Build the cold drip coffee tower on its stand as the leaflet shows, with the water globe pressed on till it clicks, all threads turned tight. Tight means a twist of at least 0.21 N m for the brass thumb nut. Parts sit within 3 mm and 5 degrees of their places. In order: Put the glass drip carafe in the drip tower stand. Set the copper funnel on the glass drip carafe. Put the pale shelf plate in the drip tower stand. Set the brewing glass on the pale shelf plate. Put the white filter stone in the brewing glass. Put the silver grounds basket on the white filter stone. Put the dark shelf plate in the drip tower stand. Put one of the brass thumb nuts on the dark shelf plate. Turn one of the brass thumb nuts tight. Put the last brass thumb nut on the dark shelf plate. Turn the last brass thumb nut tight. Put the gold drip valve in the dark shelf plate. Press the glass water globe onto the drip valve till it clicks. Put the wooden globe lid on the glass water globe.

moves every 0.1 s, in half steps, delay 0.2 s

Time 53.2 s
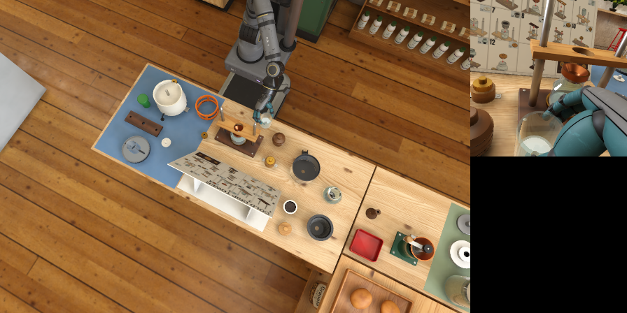C574 R529814381527585454414500448048t513509605i518569605m503568605e519745488

R483450505500544500500
R480446506500548500500
R476436508500548500500
R470422510500550500500
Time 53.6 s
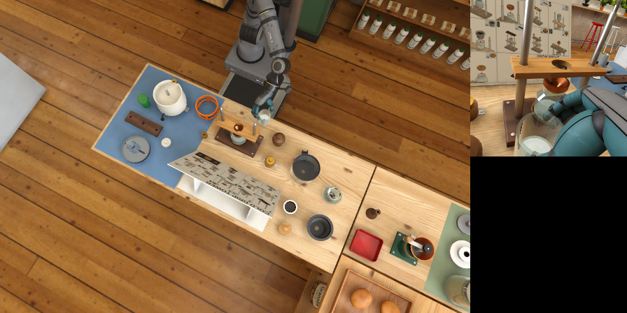C574 R526805382517585450406500467048t513509605i517569605m503568606e519745488

R459410511500550500500
R449400509500550500500
R439404499500550500500
R428416482500548500500
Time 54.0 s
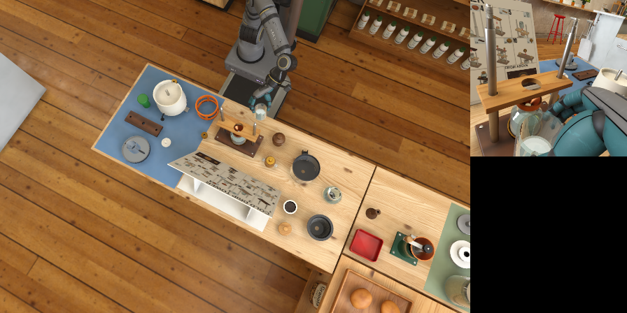C574 R521793383503585447400500494048t513509605i517569605m503568606e518745485

R426436470500544500500
R429458464500540500500
R445474469500530500500
hold
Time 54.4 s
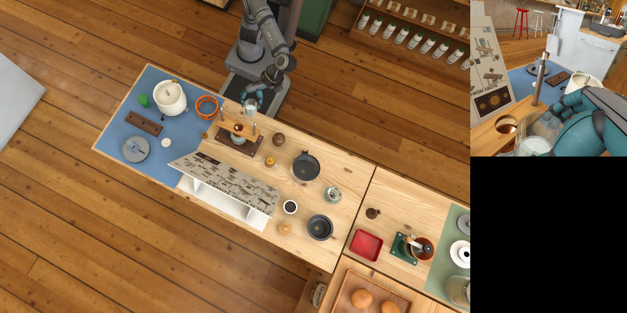C574 R510780380490585448402500520048t513509605i517569605m503568606e514747477

R483494491
hold
hold
hold
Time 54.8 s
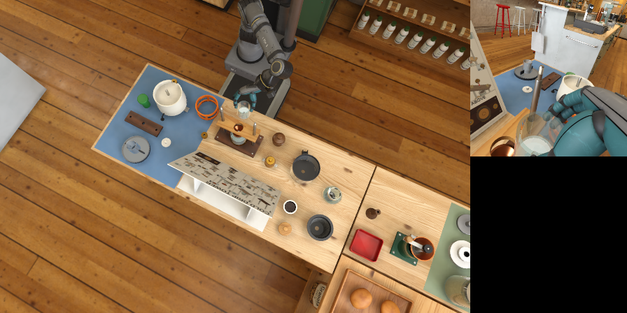C574 R504778377484585450405500530048t513509605i517569605m503568606e512749469

R488504475
R476506453502500500500
R470512435
R468516435
R476524453
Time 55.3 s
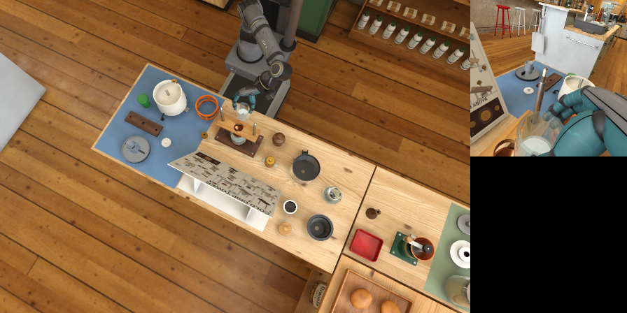C574 R503778374484585450405500530048t513509605i517569605m503568606e511750466

R487532473
R494536489
R496538497
R498528500
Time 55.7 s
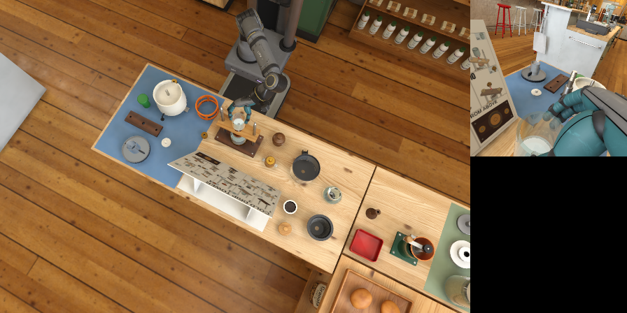C574 R499782366484585450405500530048t513509605i517569605m503568606e510755458

R498516502
hold
Rt499517498
hold
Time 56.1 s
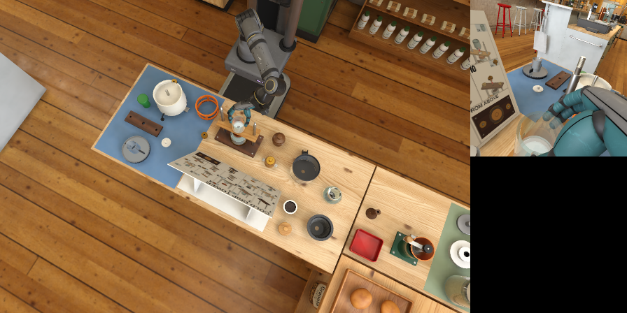C574 R499787365484585450405499530048t513509605i517569605m503568606e509755458

hold
R498500500t499509499i500495499m500497499
Rt501500500i500499500m500499500
Rt500499500i500501500m500501500
Rt500499500i500502500m500502500
Rt500498500i500502500m500503500
R500496502t500498500i500503500m500503500
R501476515t500493500i500508500m500509500
R505458529t499494500i500507500m500507500
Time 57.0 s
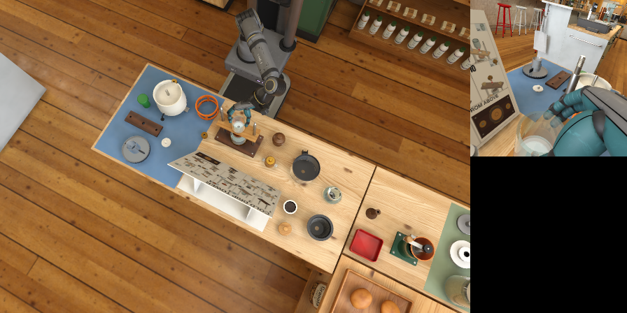C574 R499787365484585450405500530053t514506605i518571605m503571605e509754458

R503450549498504502500
R492458566498506502500
R465480579495510503500
R431502585493512503500
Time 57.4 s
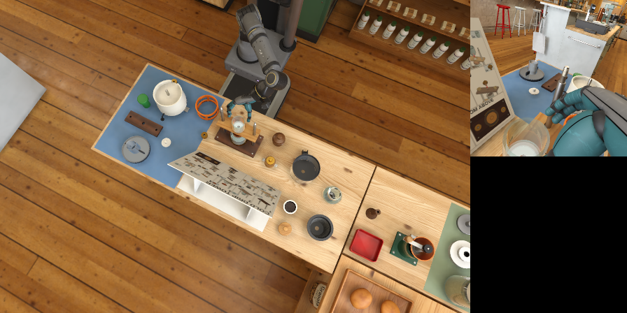C574 R500781370483585450405499531066t513500605i518578605m503578606e510752461

R399518581493514503500
R377526570494512501500
R366532554496510501500
R360534541496508501500
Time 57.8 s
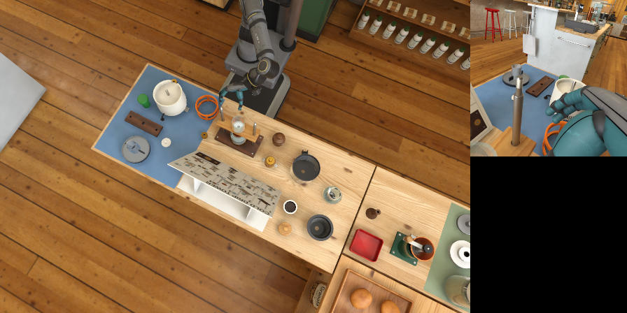C574 R489781383479583448407499537067t513499605i518579605m503578606e512747476

R357542524496508501500
R358548510496508501500
R363558490
R369566473498506502500
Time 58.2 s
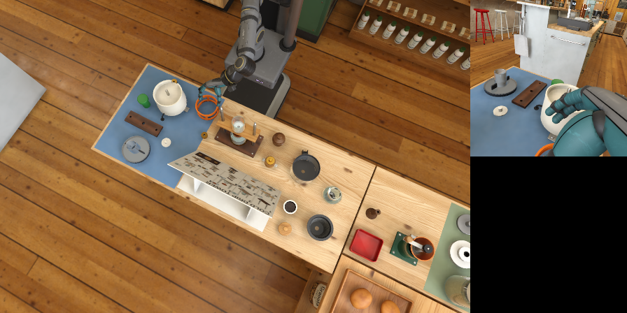C574 R466787389476581447409500541067t513499605i518579605m503578605e513745483

R376574456
R382578445498504502500
R390582434498504502500
R397584430e420556416
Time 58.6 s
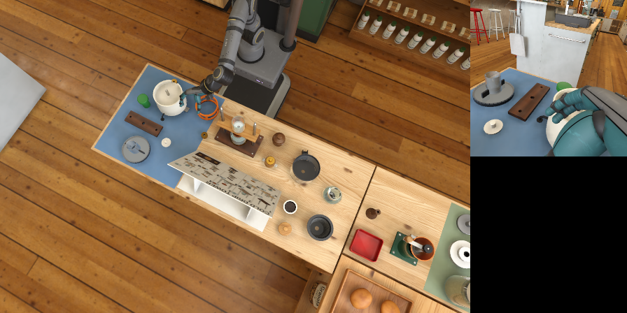C574 R445797385474580447410500544067t513499605i518579605m503578605e506747476

R408582430498502502500e425564421
R421572436498502502500
R447550455
R472526474
